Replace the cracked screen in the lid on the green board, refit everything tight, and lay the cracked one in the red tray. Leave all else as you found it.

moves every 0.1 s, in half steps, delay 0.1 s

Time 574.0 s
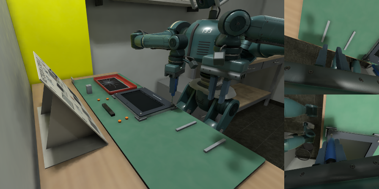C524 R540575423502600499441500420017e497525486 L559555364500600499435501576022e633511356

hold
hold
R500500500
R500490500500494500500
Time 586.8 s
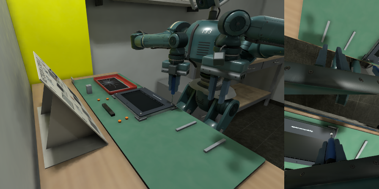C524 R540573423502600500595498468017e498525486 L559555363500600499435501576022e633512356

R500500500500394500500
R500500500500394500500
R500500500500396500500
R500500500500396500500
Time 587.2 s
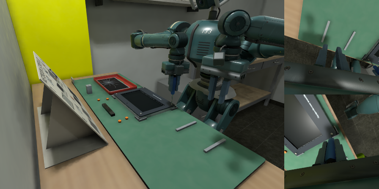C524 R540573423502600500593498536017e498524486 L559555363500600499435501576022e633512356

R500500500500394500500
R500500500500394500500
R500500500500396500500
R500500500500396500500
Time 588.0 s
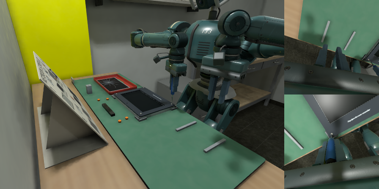C524 R540573423502600500464501593017e498523486 L559555363500600499435501576022e633512356

R500502500500402500500
R500510500500440500500
R500518500500486500500
R500514500500540500500e502516498
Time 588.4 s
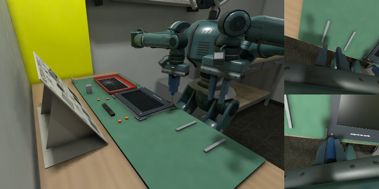C524 R540574423502600500420502560017e497523486 L559555363500600499435501576022e633512356

R500510500500582500500
R500510500500602500500
R500510500500606500500
R500510500500606500500
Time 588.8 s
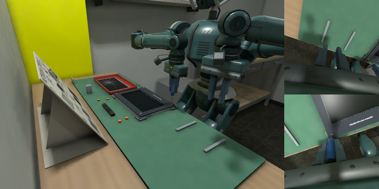C524 R540574423502600500468501595017e498524486 L559555364500600499435501576022e633512356

R500510500500606500500
R500510500500606498500
R500510500500608498500
R500510500500608500500
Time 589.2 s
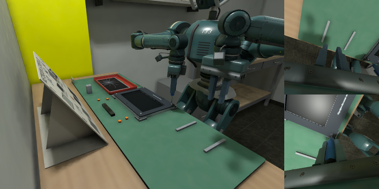C524 R540574423502600500553499585017e498525486 L559555364500600499435501576022e633512356

R500510500500606500500e500516502
R500510500500606500500
R500510498500606500500
R500510498500608500500
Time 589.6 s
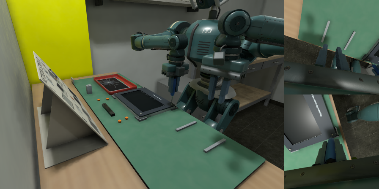C524 R540574423502600500594498533017e498526486 L559555364500600499435501576022e633511356

R500510498498608500500
R500510500498608500500
R500510498498606500500
R500510498498606500500
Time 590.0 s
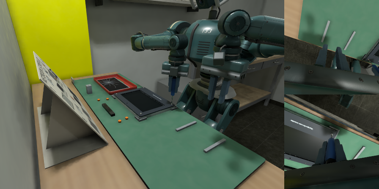C524 R540574423502600500590499456017e498527486 L559555364500600499435501576022e633511356

R500510498498608500500
R498510498498608500500
R498510498500608500500e502520500
R498510498500606500500
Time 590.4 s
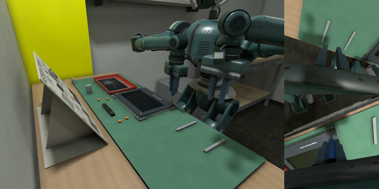C524 R540574423502600501522500403017e498530486 L559555364500600499435501576022e633512356

R498510498498606500500
R498510498498608500500
R498510498500600500500
R498510498500564500500
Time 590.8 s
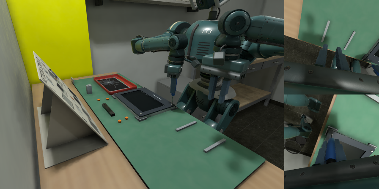C524 R540574423503600500449502414017e499532486 L559555364500600499435501576022e633512356

hold
hold
hold
R498500500
R500490500500494502500e496480502
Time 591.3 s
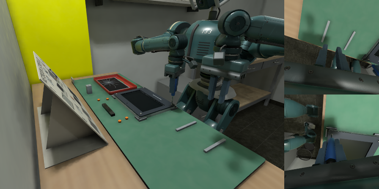C524 R540574423503600500440502420017e499532486 L559555364500600499435501576022e633512356

R500488500500458502500e496468500
R500494500500418500500e496476502
R500500500500400498500
R498500498500396500500
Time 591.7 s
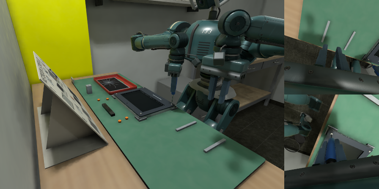C524 R540573423502600500478501403017e498527486 L559555363500600499435501576022e633512356

R500500500500396500500
R502500500500396500500
R500500500500396500500
R500500500500396500500
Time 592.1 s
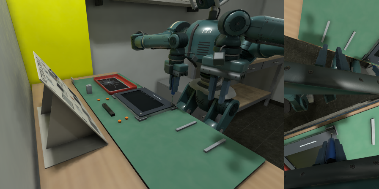C524 R540573423502600500553499415017e498526486 L559555363500600499435501576022e633512356

R500500500500396500500
R500500500500394500500
R500500500500396500500
R500500500500396498500
